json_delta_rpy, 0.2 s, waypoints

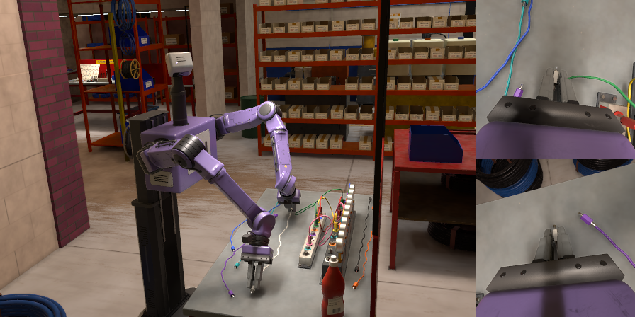R 555 -440 32, 9 -61 -79, -99 -11 -3, 13. L 468 198 33, -8 61 -79, 99 16 2, 13. Base. Camera 1113 -1666 859, -42 86 -29, 91 42 -5

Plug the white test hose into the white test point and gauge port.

{"right": {"position": {"x": 12.7, "y": 10.0, "z": 36.7}, "rotation": {"roll": 8.4, "pitch": -3.9, "yaw": -5.8}, "grip": 0.00}, "left": {"position": {"x": 15.7, "y": -15.1, "z": 37.7}, "rotation": {"roll": -7.1, "pitch": -5.6, "yaw": 4.9}, "grip": 0.00}}
